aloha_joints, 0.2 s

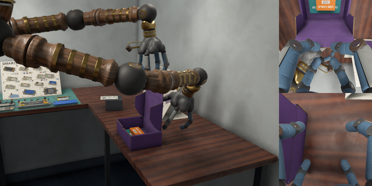R joints 38 72 -82 54 104 -83 68, 833 -259 85, -8 53 -85, 53 -69 -48, 130, tips 0 -75 179, 74 0 179, 0 75 179, -75 0 179. L joints -6 99 -91 63 92 -88 9, 745 -232 316, 13 -3 -99, -50 86 -10, 40, tips 0 30 179, 30 0 179, 0 -29 179, -29 0 179. Torso joints 346. Base. Camera -3 -1166 538, 56 79 -25, 82 -58 1
[-0.112, 1.726, -1.590, 1.093, 1.603, -1.542, 0.166, 0.20, 0.000, 0.030, 0.179, 0.030, 0.000, 0.179, 0.000, -0.029, 0.179, -0.029, 0.000, 0.179, 0.669, 1.265, -1.436, 0.937, 1.808, -1.442, 1.182, 0.66, 0.000, -0.075, 0.179, 0.074, 0.000, 0.179, 0.000, 0.075, 0.179, -0.075, 0.000, 0.179, 0.346, 0.000, 0.000, 0.000]

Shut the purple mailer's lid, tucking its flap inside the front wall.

[-0.114, 1.726, -1.590, 1.092, 1.603, -1.542, 0.166, 0.21, 0.000, 0.030, 0.179, 0.030, 0.000, 0.179, 0.000, -0.030, 0.179, -0.030, 0.000, 0.179, 0.661, 1.264, -1.436, 0.942, 1.802, -1.436, 1.194, 0.67, 0.000, -0.075, 0.179, 0.074, 0.000, 0.179, 0.000, 0.075, 0.179, -0.075, 0.000, 0.179, 0.346, 0.000, 0.000, 0.000]
